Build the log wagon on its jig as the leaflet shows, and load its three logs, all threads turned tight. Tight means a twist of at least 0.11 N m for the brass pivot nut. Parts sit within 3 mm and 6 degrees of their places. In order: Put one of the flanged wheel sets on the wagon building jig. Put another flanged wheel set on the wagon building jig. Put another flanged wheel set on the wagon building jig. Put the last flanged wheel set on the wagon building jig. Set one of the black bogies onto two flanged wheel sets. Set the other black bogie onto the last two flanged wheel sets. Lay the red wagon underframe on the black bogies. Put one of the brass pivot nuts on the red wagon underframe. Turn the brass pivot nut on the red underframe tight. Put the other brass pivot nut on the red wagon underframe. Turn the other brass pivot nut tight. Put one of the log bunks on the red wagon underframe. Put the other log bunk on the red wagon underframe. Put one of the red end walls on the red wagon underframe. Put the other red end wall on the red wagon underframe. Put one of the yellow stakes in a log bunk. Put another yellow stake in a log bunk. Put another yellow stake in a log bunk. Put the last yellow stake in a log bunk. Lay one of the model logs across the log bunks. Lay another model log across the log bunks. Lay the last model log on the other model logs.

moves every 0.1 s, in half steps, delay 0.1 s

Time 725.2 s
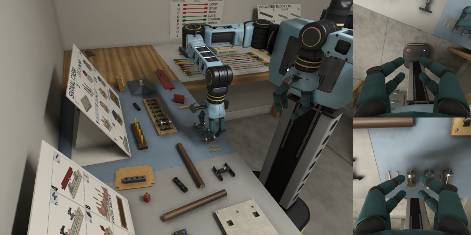C535 R536636422500600500468500595027t519479631i519522631m481521631r481478631e521573496 L587594397500600500439500579030t519523631i519477631m481477631r481523631e637547340

hold
R501506498
R503516497
R503526497
R504530498
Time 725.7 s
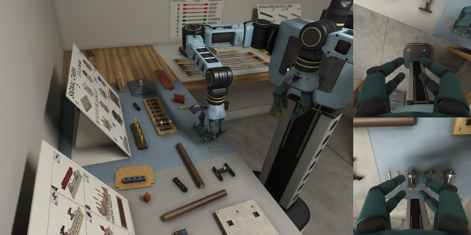C535 R536637421500600500468500595027t519479631i519522631m481521631r481478631e521573496 L587594397500600500439500579030t519523631i519477631m481477631r481523631e637547340

R503530500
R503524500t500504500i500496500m500496500r500504500
R502516501
Rt500504500i500496500r500504500
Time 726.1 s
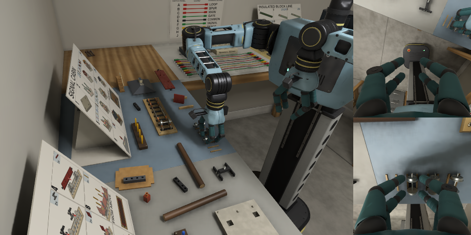C535 R536642421500600500468500595026t519480631i519521631m481521631r481479631e521575495 L587594397500600500439500579030t519523631i519477631m481477631r481523631e637547340

Rt500504500i500496500m500496500r500504500
Rt500499500i500496500m500501500r500504500
Rt500501500i500499500m500499500r500501500
Rt500504499i500494498m500494498r500505498
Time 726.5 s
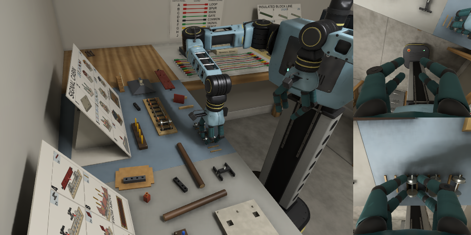C535 R536643421500600500468500595019t519483631i519518631m481518631r481483631e521576495 L587594397500600500439500579030t519523631i519477631m481477631r481523631e637547340

Rt500508497i500490496m500489496r500510496
Rt500509497i500487495m500487495r500512495
R502492501m500488496
R502482501t500507498
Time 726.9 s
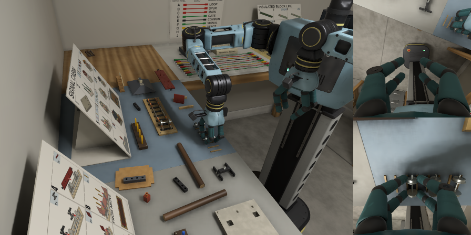C535 R536643421500600500468500595016t519484630i519517631m481516630r481484630e521576495 L587594397500600500439500579030t519523631i519477631m481477631r481523631e637547340

R496464505
R488446511
R465432522497500500500
R434430543496500499500
